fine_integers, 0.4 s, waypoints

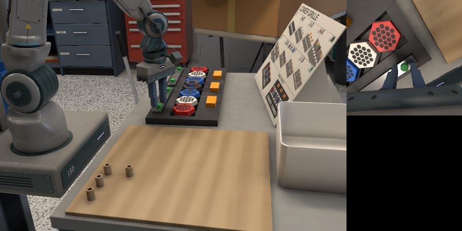R 354 168 879, 1 1 -100, -50 -86 -1, 27. Camera 624 -800 1276, -21 89 -41, 98 21 -5
35379,16820,87872,-30254,8163,-131,2661

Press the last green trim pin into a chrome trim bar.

35372,16841,95378,-30245,8160,-138,6660
